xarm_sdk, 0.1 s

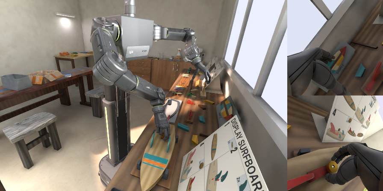R 441 -147 68, 0 0 -100, 85 -53 0, 34, tips 13 16 104, 20 62 105, 6 63 106, -8 33 56, -18 33 50. L 433 254 261, -1 0 -100, -100 -2 1, 81, tips 13 10 103, 18 -89 104, 3 -90 105, -11 -90 102, -24 -88 86. Base. Camera 738 -643 517, -61 69 -39, 75 66 2
right.set_servo_cartesian([440.6, -146.6, 67.9, -179.9, 0.0, 57.8])
right.set_gripper_position(359)
right.move_thumb(12.6, 16.1, 104.5)
right.move_index(20.0, 62.4, 105.4)
right.move_middle(5.8, 63.0, 105.8)
right.move_ring(-8.2, 33.3, 55.7)
right.move_little(-17.9, 32.6, 50.1)
left.set_servo_cartesian([433.0, 253.8, 260.7, 179.7, -0.1, -89.1])
left.set_gripper_position(850)
left.move_thumb(12.7, 10.4, 103.3)
left.move_index(17.7, -89.0, 104.3)
left.move_middle(3.3, -89.5, 105.2)
left.move_ring(-10.5, -90.1, 102.1)
left.move_little(-23.6, -87.9, 85.7)
base.move(0.0, 0.0, 0.0)

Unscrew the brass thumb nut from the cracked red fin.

right.set_servo_cartesian([440.8, -146.4, 68.0, -180.0, 0.0, 57.7])
right.set_gripper_position(344)
right.move_thumb(12.6, 17.6, 104.5)
right.move_index(20.0, 60.3, 105.4)
right.move_middle(5.8, 60.9, 105.8)
right.move_ring(-8.3, 33.3, 55.8)
right.move_little(-17.8, 32.6, 50.1)
left.set_servo_cartesian([433.1, 253.8, 260.7, 179.6, -0.1, -89.1])
base.move(-0.1, 0.0, 0.0)
